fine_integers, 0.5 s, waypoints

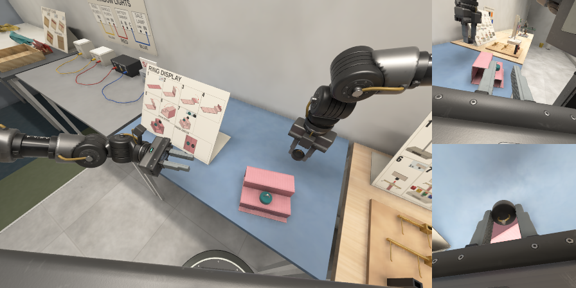R 480 -249 957, 1 -1 -100, -59 -81 0, 38. L 382 108 1008, -18 -98 -1, -98 18 -5, 26. Base. Camera 127 6 1400, 64 5 -76, 8 -100 0
48046,-24887,95660,29851,-9719,176,3783,38233,10766,100785,10557,-13250,11108,2633,0,0,0

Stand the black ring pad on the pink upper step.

41450,-15741,94366,31254,-3077,-52,3191,38248,10783,100782,10561,-13252,11111,2633,27,0,0
